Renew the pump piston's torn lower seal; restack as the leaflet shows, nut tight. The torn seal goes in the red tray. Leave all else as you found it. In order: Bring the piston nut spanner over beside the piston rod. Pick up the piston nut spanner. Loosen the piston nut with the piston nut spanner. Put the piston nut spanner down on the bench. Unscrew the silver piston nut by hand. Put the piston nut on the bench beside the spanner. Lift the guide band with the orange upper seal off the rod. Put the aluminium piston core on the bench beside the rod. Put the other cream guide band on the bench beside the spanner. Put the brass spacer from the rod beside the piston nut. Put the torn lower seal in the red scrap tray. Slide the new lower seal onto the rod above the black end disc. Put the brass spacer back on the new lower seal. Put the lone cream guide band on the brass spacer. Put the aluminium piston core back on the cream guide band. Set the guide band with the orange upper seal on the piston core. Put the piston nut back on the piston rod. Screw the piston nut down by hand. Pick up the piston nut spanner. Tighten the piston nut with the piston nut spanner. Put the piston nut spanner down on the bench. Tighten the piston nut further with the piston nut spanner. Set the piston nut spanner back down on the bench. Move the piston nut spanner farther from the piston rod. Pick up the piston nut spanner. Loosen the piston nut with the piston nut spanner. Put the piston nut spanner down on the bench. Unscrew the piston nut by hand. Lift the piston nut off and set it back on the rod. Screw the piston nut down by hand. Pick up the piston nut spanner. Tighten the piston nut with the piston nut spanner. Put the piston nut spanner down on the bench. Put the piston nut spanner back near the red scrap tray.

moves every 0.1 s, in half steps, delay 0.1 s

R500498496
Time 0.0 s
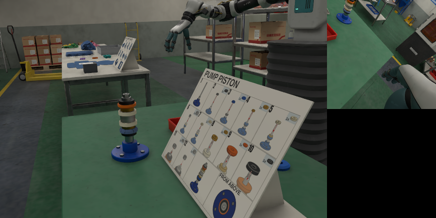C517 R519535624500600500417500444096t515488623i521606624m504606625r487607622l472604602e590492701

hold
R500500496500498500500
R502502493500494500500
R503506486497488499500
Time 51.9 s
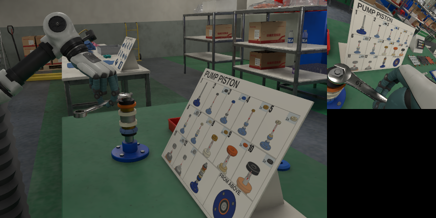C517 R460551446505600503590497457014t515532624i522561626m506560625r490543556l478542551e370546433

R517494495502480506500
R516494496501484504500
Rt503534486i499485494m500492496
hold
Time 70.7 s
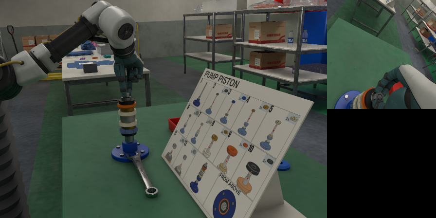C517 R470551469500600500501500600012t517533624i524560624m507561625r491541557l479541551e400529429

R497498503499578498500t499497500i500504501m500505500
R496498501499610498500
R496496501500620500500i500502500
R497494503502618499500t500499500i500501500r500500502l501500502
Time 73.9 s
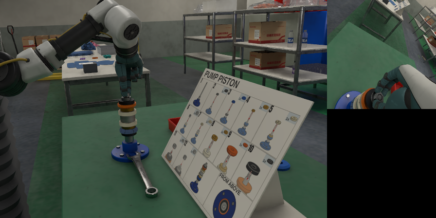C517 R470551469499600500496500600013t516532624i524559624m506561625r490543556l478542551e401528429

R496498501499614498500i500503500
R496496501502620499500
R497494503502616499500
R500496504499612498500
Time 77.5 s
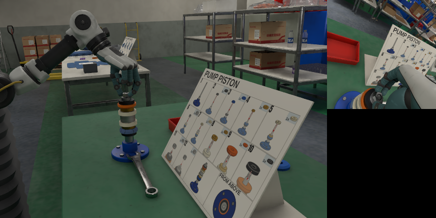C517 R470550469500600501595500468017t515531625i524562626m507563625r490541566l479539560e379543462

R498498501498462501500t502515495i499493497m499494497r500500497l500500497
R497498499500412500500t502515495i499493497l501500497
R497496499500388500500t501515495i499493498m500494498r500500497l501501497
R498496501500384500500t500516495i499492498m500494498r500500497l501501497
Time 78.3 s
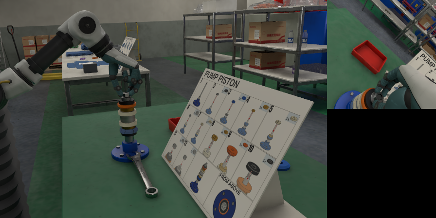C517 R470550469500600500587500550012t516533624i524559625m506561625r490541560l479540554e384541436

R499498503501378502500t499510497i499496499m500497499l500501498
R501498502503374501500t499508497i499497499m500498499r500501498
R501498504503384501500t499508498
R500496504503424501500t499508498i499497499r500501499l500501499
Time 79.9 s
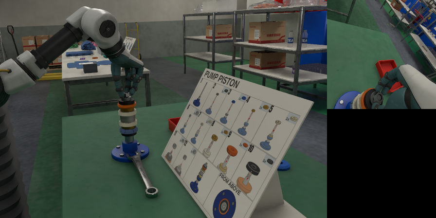C517 R470550469500600500557500582023t515527624i523564625m506565624r490543556l478542551e390536426

R499498503497610499500m500501500r500498507l501498505
R499498503498608501500l500500503
R499498503498610501500t500505500i500496500m500495500r500499506l501499505
R497498503498614501500m500496500
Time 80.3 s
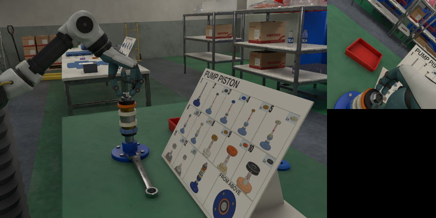C517 R470550469500600501598499521024t515527624i523566625m506566625r490540563l478540556e381544446

R497498503498614501500t500505500i500495500m500496500
R497498503496572501500t500507498i500497499m500497499r500500499
R499498503496516501500t502516495i499494498m500494497r500500497l500500497
R498498501499452503500t502518494i499493498m500493497l501500497
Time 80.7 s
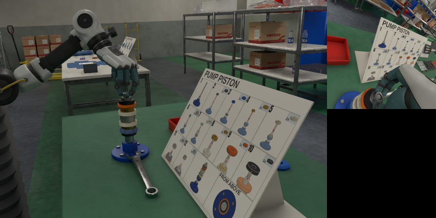C517 R470550469501600500589499454014t514532624i524561625m506561625r490540566l479539559e380542466

R498498501501408502500t502516495i499494498r500500497
R498496501500386500500t502517495i499493498m500493498r500500497l501501497
R499496503500384500500t502516495m500494498r500500497
R500498504500388500500t501515495i499494498r500500497l500500498
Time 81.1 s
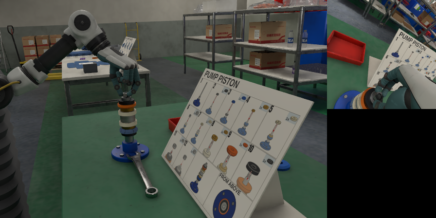C517 R470550469500600500600500501012t515533624i524561625m506560624r490540562l479539556e380544453

R500498504500388500500t500512496i499495498m500496498r500500497l500500498
R498498505501386502500t500509497i499496499m500498499l500500498
R498498505501380502500r500501498l500501498
R498498505503378501500t500510497
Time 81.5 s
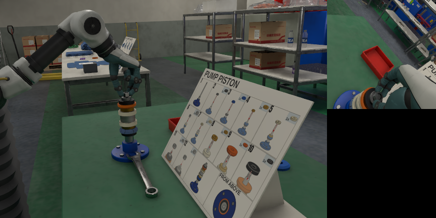C517 R470550469500600499573501568013t516533624i523561625m506560624r491540559l479540553e387539430

R498498505503376501500t500511497m500497499r499501499l500501499
R498496505503396501500t500507498i500497499m500498499r500500499
R496496506503448501500t500501500i500499500m500499500r500499500
R495496504502508499500t500498500i500502500m500502500l500499501
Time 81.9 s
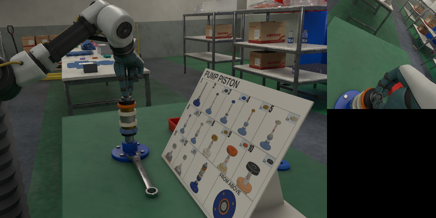C517 R470550469500600500498500600013t515532624i523561625m506559624r490541557l479541552e401528429

R494496502500568500500t500497500i500505500m500505500r500500501
R496498501500606500500
R496498501500622500500
R497496503499620498500t500499500m500502501r500500502l501500502
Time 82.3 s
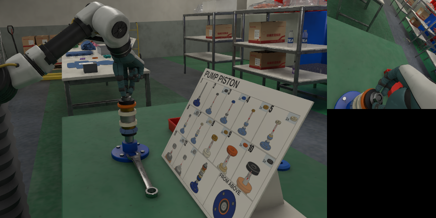C517 R470550469499600500533501594021t515528624i523565625m506563624r491540558l478540552e395532425

R499496503499616498500m500502501r500500504l500500503
R500496504499612498500l500500503
R499496503499612498500i500501500r500500504l500500503
R499496503497610499500t500502500m501500500r500500504l501499504
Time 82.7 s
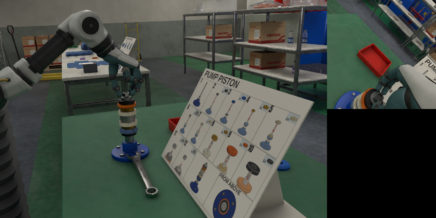C517 R470550469499600501590500544023t515527624i523566625m506566625r491540561l478540555e383542438

R498496501497614499500t500505500i500496500m501496500r499500504
R498496501498618501500t500505500i500496500
R496496501497588499500i500496500m500496500r500500501l500500501
R496496501497536499500t501505499i500499500m499497499
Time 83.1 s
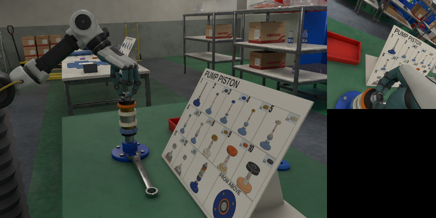C517 R470550469500600501596501470017t515531624i524563625m507564625r490540566l479539559e380543462

R498496501497470499500t502516495i499495498m499493497r500500497l500500498
R497496499498418501500t503524491i498491497m499489495
R497496499500392500500t502517494i499494498m500493497r500500497l501500497
R498494501500386500500t502518494i499492498m500492497r500500497l501501497
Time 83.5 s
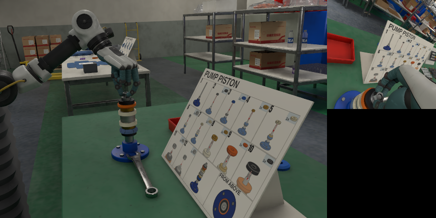C517 R470551469500600500597500476013t515534624i523562625m506561625r490540564l479539558e379543461

R499494503500388500500t501517494r500500497
R500496504502390499500t500516494m500493497r500500497l500500498
R500496504502388499500t500515495i499493498m500494498r500500497l500500498
R499496503502384499500t500514495i499495498m500495498l500500498
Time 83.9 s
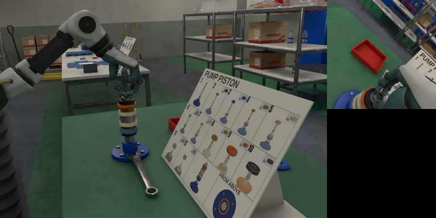C517 R470550469500600499587501549012t516533624i523562625m506561625r490540561l479540555e384541437

R499496503503380501500t500513496m500496498r500501498l500501498
R499496503503378501500t499512496r500501498l500501498
R498496505503384501500
R498494505502420499500t500513496r500501499l500501499
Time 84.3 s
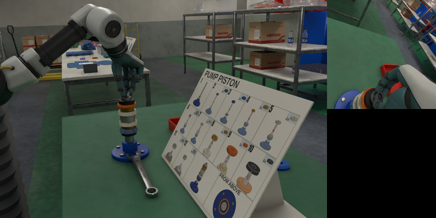C517 R470550469500600499526501596013t515533624i523562625m506561625r490541558l478541552e396531426

Rt500515495i500494498m500494498
Rt500516494r499501499
Rr499501499
Rt500516495r499502499
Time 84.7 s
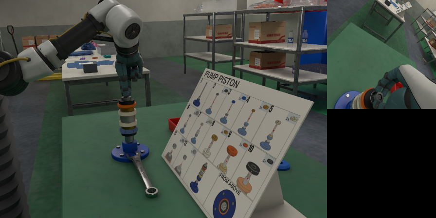C517 R470550469500600500491500600013t515533624i524561624m506561625r490541556l478542551e402527430

R498496505500506500500t500508498i499497499m500497499r500501500
R498496505500516500500t500499500i499500500m500499500r501499501
R498496505500544500500t500498500i500502500m500502500
R497496503500582500500t500497500i500504500m500504500r500499500
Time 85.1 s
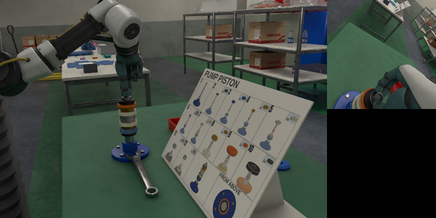C517 R470550469500600500498500600015t515531624i523561624m506561625r490542557l478542551e400529428

R496498501500610500500i501503500
R494496502499618498500i500501500
R497496503499618498500i500499500
R497496503499616498500t500499500i500500501m500501500r500499502l500500502
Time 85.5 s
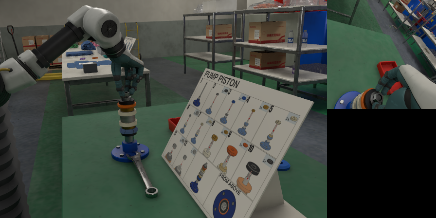C517 R470550469500600500554500584021t515528624i524564624m506565625r490541556l478542551e391535426

R499498503500612500500i500502501m500502500r500499506l500499503
R498498501498612501500r500499505l501497504
R498496501497610499500t500504500i500497500m500497500r500500507l501498507
R496496501497614499500t500505500i500495500
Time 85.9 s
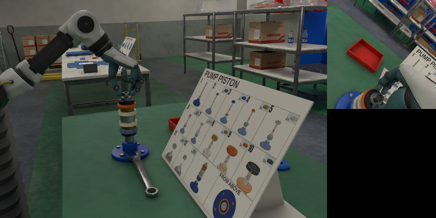C517 R470550469499600501599500514023t515528624i524566625m506566625r490540562l479539555e380544452

R496496501497616499500m500496500
R496496501498580501500t501505498i499498499m500498499
R498496501496524501500t502513496i499494498m500494498r500500497l500500498
R497498499498458501500t502516494i498492497m500492496
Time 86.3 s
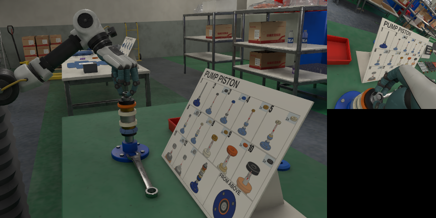C517 R470550470500600501590500456015t514532624i524562625m506563625r490540566l479539560e380542466

R497496499499410498500t502514496r500500497l501500497
R497496499499388498500t502515495i499493498m500494498r500500497l501501497
R498496501500386500500t501518494i499491497m500493498r500500497
R499496503500388500500t501520493i499490497m500493497r500500497l500500498
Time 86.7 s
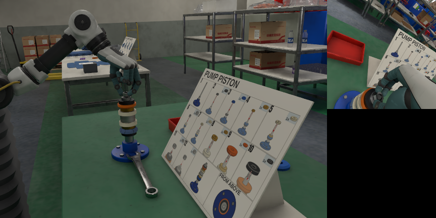C517 R470550469500600500600500499013t516533624i523561625m506561624r490540562l479540556e380544454

R499496503502390499500r500500497l500500498
R499496503502388499500t500517494i498492497l500500498
R499496503501382502500t500516495m500495498r500501498l500501498
R500496504501378502500t500515495i498493498l500501498
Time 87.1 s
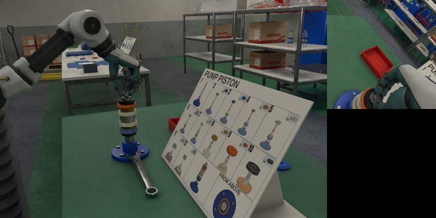C517 R470550469500600499574500567012t516534624i524561625m506561624r491540559l479540553e386539430

R500496504503374501500r499501499
R498496505504392500500t500510497i499495499m500497499
R498496505503442501500t500502500i500499500m500499500r500499500l500500501
R498496505500502500500t500499500i500501500m500502500
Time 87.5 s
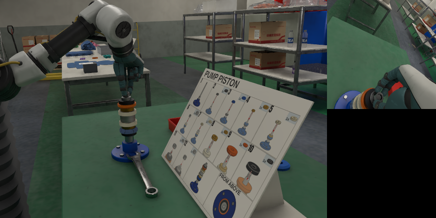C517 R470550469500600500505500600013t515533624i524561625m506562624r490541557l479541552e400529428

R497498503500564500500t500497500i500504500m500504500
R496498501500602500500
R496498501500620500500m500502500
R497496503499620498500
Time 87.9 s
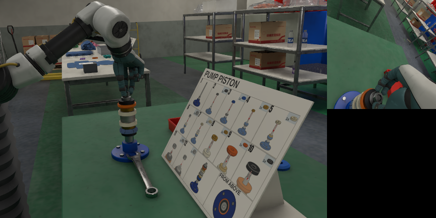C517 R470550469499600500532501595021t515529624i524564625m506565625r490540558l478541553e395532425

R497496503499616498500t500499500r500500502l500499501
R497496503499612498500i500501500m500501500r500499503
R499496503499610498500t500498500m500501501r500501504l500500502
R499498503498612501500i500501500r500500504l501498503
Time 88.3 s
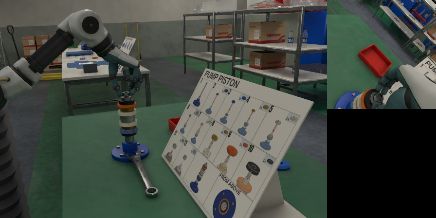C517 R470550469500600501589500546022t515528624i524565625m506566624r490540559l478540553e384542437

R498498501498614501500t500505500i500495500m500496500r500501506l501499506
R498498501498618501500t500505500i500495500m500495500
R496496501497592499500
R497496503497544499500t501507498i499497499m500496499r500500499l500501500
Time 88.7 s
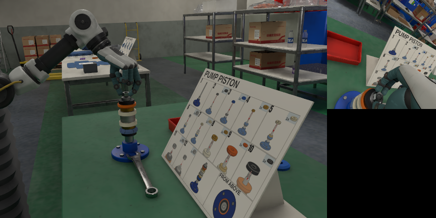C517 R470550469500600501596501473017t515531624i524562625m506563625r490540566l479539559e380543461

R496496501498478501500t502517494i498492497m499492496r500500497l500500497
R498498501498422501500t502518494i498491497m499491496
R497496499500392500500t501512496i499494498m500493497r500500497l501500497
R498496501500386500500t500513496r500500497l501501498
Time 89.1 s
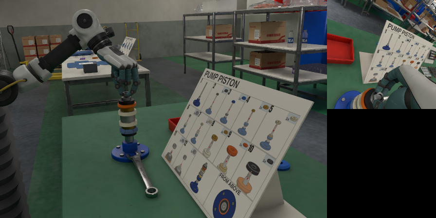C517 R470550469500600500597500475012t516534623i523560625m505562625r490541564l479539557e380543461

R498496501500388500500t498515495i499494498m500493497l501501498
R499496503500390500500r499500497l500500498
R499496503502390499500t497515495l500500498
R499496503502386499500t497514495i500495498m500494497r500501497l500500498
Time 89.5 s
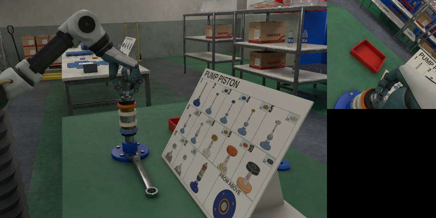C517 R470550469500600499588501547011t518534624i523560624m506561624r490541560l479540555e384542438

R499496503503380501500t497513495r500501497l500501498
R501496502501376502500t497512496i500497499
R501496502503378501500r500501498l500501499
R500494504503414501500t497513495i499497499l500501499
